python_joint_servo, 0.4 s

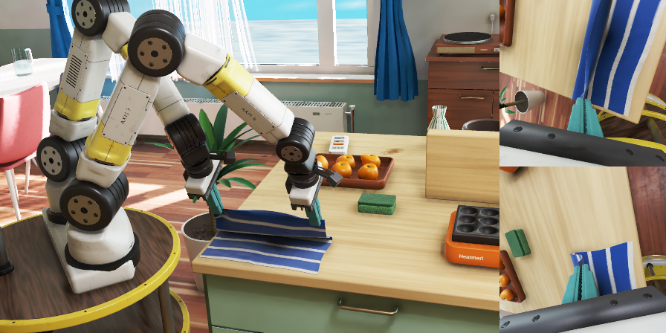R joints 36 20 13 117 22 33 4, 558 -283 101, 31 30 -90, -66 -61 -44, 2. L joints -55 26 3 126 -43 51 44, 383 -95 103, 32 30 -90, -65 -62 -44, 2. Camera -136 -1561 812, 36 86 -36, 91 -41 -8
right.servo_j([0.632, 0.343, 0.225, 2.038, 0.377, 0.570, 0.069])
right.gripper.move(0.002)
left.servo_j([-0.965, 0.446, 0.046, 2.202, -0.748, 0.884, 0.766])
left.gripper.move(0.002)

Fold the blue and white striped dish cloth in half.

right.servo_j([0.986, 0.440, 0.400, 2.140, 0.660, 0.481, -0.423])
right.gripper.move(0.000)
left.servo_j([-1.156, 0.651, 0.035, 2.160, -0.825, 0.932, 1.046])
left.gripper.move(0.001)
